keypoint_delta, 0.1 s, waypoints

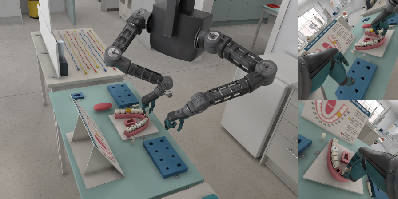R 79 996 1366, -3 100 -1, -97 -3 -25, 5, tips 15 32 124, 16 59 126, 7 45 63, -10 43 56. L 207 908 1115, -1 100 0, 100 1 -8, 29, tips 15 -16 125, 15 -76 126, 7 -44 75, -10 -40 66. Base. Camera 1082, 5 55 83, 100 -9 0

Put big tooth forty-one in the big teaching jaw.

R500508500495500499504501502t501512497i502488496m500500500r500499500 L499500500505501501496501502t500501500i500500500m500500500r500501499
